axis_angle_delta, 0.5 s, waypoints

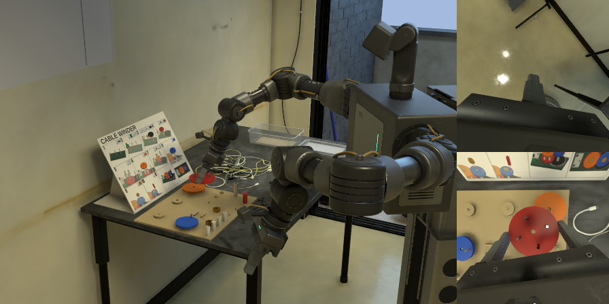R 555 -553 98, 41 -15 -90, -34 -94 0, 97. L 507 290 202, 42 0 -91, 0 -100 0, 0. Base. Camera 699 1454 925, -11 -93 -34, -99 12 0

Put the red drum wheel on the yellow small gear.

right position: -16.6 -6.3 3.0; rotation: 0.01 0.01 -1.00 34.7; gripper: 8.8
left position: 0.0 0.0 0.0
base: 0.0 0.0 0.0
